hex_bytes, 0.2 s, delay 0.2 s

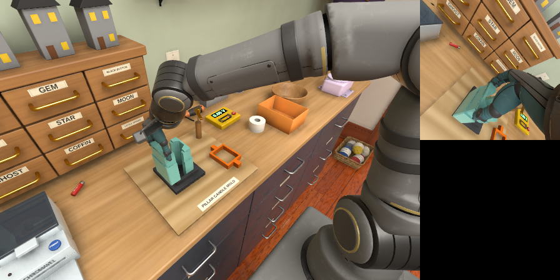R -122 343 373, 6 100 -3, -65 6 76, 63, tips 13 2 105, 17 77 106, 4 77 105. Base. Camera 513, 0 65 76, 100 0 0

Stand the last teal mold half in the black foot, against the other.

7C681486B80080080068D800800800800800800800800800800800800
